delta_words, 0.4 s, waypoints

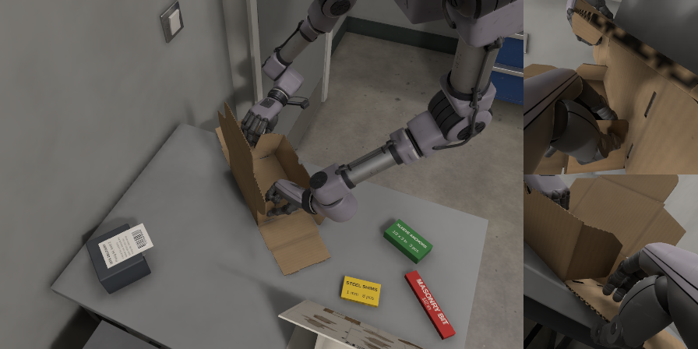R -60 1004 922, -35 76 -54, -41 -65 -64, 37, tips 16 20 125, 23 72 125, 5 72 125, -13 72 122, -34 73 109. L -27 989 666, -70 70 -14, 31 13 -94, 0, tips 11 -39 124, 21 -54 126, 5 -50 124, -12 -44 56, -28 -41 51. Base. Camera 1012, -4 78 62, 100 5 0

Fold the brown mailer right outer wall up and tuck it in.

R left 1 up 33 near 6 ccw 1 open 5t499497500i500504500m500504500r500504500l499504500 L right 7 down 15 away 2 tipaway 1 cw 1 tipright 2 open 1t509463480i498522489m500516490r500501500l500500500 B500500500
